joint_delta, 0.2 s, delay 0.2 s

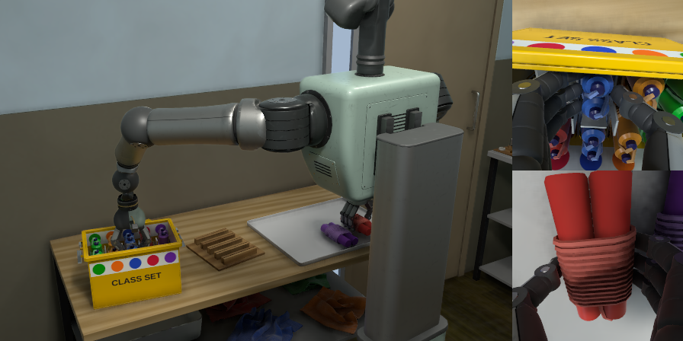R joints 55 51 -85 60 -59 -7 11, 511 -461 45, -1 0 -100, 8 100 0, 67, tips 0 -43 145, 23 41 146, 0 41 147, -23 41 147. L joints 87 42 -122 65 -56 12 11, 595 413 157, 1 0 -100, 27 96 0, 29, tips 0 23 145, 23 -20 146, 0 -24 147, -23 -23 146. Torso joints 929. Base. Camera -846 928 963, 78 -53 -35, -56 -83 -1

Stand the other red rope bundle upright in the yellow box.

R518572541642479533486486t500532492i500481497m500481497r500481497 L510507502512491497501503t500501500i500498500m500498500r500498500 B500500500
